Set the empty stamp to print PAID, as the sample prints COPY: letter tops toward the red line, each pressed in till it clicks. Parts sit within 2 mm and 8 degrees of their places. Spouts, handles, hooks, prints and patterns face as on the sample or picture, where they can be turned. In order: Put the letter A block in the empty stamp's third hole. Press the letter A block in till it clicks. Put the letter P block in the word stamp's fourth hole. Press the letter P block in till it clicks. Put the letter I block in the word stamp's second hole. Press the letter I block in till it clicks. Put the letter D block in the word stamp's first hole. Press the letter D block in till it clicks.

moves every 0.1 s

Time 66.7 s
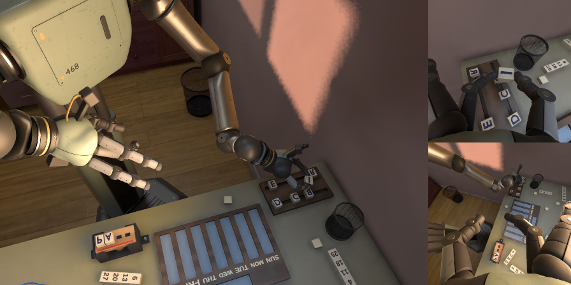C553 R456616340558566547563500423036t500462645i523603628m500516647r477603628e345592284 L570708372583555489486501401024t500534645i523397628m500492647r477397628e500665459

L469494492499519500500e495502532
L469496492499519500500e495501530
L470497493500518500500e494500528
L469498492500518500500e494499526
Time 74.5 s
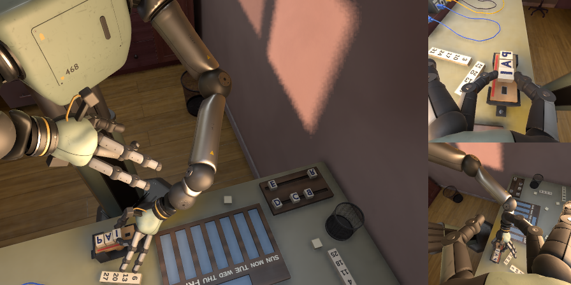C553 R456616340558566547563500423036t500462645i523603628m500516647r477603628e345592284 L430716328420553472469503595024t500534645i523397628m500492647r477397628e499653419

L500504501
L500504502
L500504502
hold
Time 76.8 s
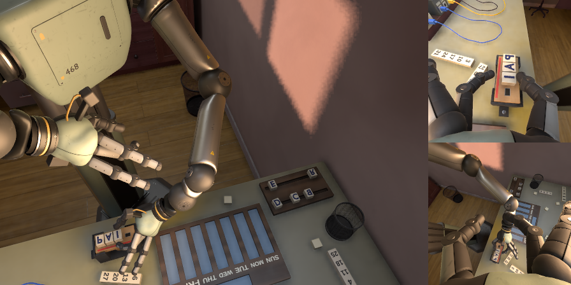C553 R456616340558566547563500423036t500462645i523603628m500516647r477603628e345592284 L431714326420553472468503595039t500540645i523397628m500483647r477397628e499652417

L503502487
L503508493
L502509498
L503512502t500498500
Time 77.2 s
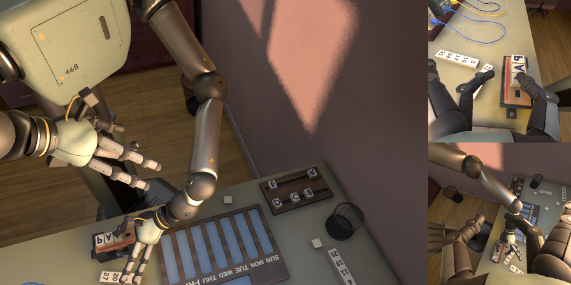C553 R456616340558566547563500423036t500462645i523603628m500516647r477603628e345592284 L432715321419552472469502595039t500541645i523397628m500483647r477397628e496650412

L504515503t500497500
L504518502t500496500
L505521502499499497500
L505521502t500495501
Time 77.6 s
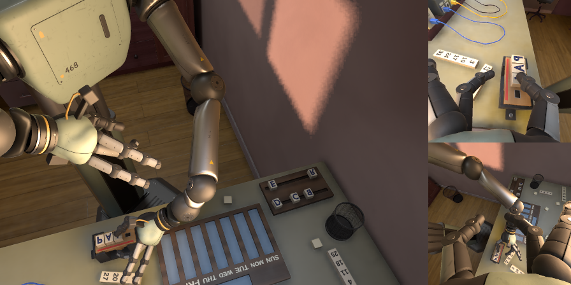C553 R456616341558566547563500423036t500462645i523603628m500516647r477603628e345592284 L432716321417549473468499595039t500541644i523397628m500483647r477397628e494649409

Lt500494501
Lt500492502
Lt500490502
L504520504t500488501
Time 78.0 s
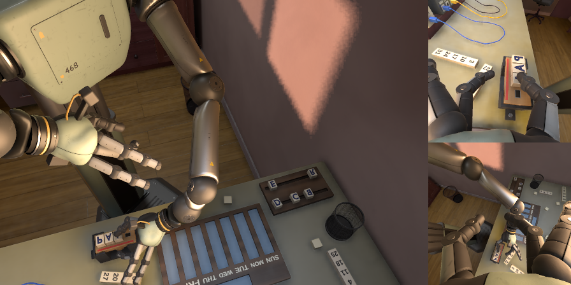C553 R456616340558566547563500423036t500462645i523603628m500516647r477603628e345592284 L432716321417549474468497595040t500541646i523397628m500483647r477397628e494649408

Lt500487500
R501499500501501500500 L503519503t500487499
R505498499504504503500 L503514503t500487498
R511497498509508506500 L502506502t500487497
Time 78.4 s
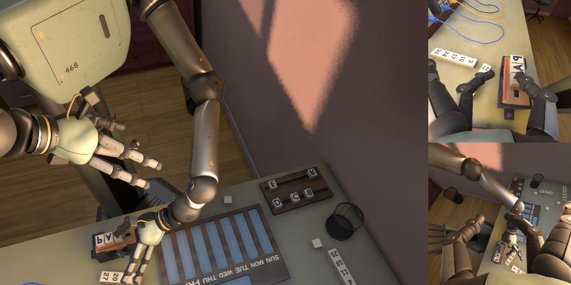C553 R457616340558566547561503421036t500462645i523603628m500516647r477603628e346592284 L432716322417550474469497595037t500538645i523397628m500483647r477397628e494649409

R521495497517514510500 L503491503t500489497e515500515
R528494498524519513500 L506474506t500492497
R531494500526522515500 L513462516496498499500t500502500
R531495502526523517500 L523462526498495500500t500508502
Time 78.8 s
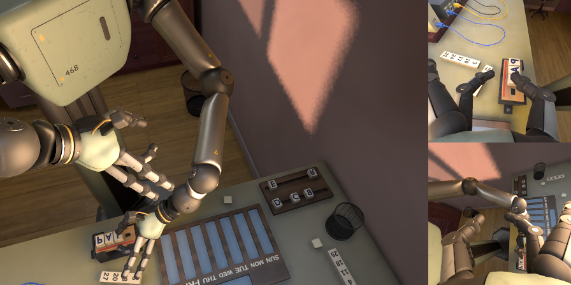C553 R468614338559561553536539415036t500462645i523603628m500516647r477603628e356593281 L435707324420552471467501594029t500530643i523397628m500483647r477397628e503648418

R530496502526522517500 L529469534498490501500t500509502
R530499500527522518500 L532475537498486502500t500507501
R531502498527522518500 L533481537499485503500
R531503497527521518500 L534483536499484503500e513501565
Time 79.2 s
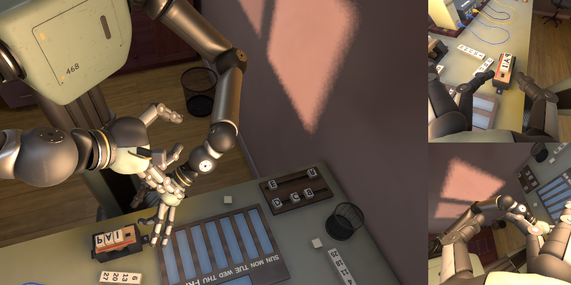C553 R480613338561556556499571430036t500462645i523603628m500516647r477603628e367597279 L448696336425551457452503588036t500538645i523397628m500483647r477397628e513651445

R531504497527521519500 L535486536498484503500e509497566
R531506498527521520500 L536488538498484503500
R531507499526520520500e527509501 L535490538498484503500
R530509500526521520500e525510502 L536491539498483502500
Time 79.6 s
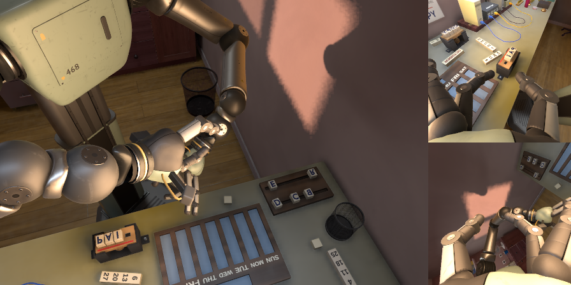C553 R496615336563550559455586475036t500462645i523603628m500516647r477603628e379601279 L466690353438547437430502571038t500539645i523397628m500483647r477397628e515649474

R529510500526520520500e525512503 L536491538498484502500
R529512499527520520500e526515504 L536491538498484502500
R529514499526520520500e525515505 L535492537498484502500
R528515500526520520500 L535492537498484502500
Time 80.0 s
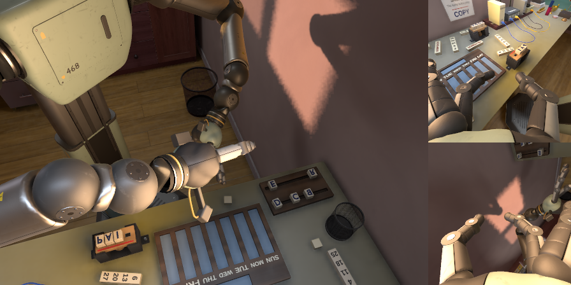C553 R510620336566547559430567525036t500462645i523603628m500516647r477603628e389606280 L482686369454543422414501551038t500539645i523397628m500483647r477397628e511639500

R527516500526520521500 L534492537497484501500
R527517500527519521500 L534492537497483501500
R526519501526519520500 L534491536497483501500
R525520502526520520500 L535491536497484501500
